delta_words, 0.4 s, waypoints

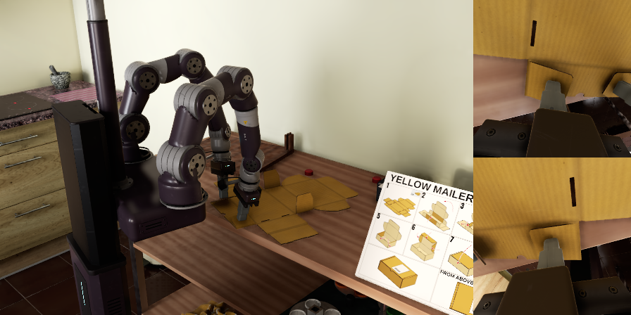R -10 823 1583, -18 97 18, 40 24 -89, 0. L -74 806 1722, 2 97 -25, 44 -23 -87, 0. Base. Camera 845, -1 36 93, 100 3 0

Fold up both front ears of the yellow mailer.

R down 5 tipaway 0 open 1 L right 4 down 23 near 6 tipright 1 B500500500
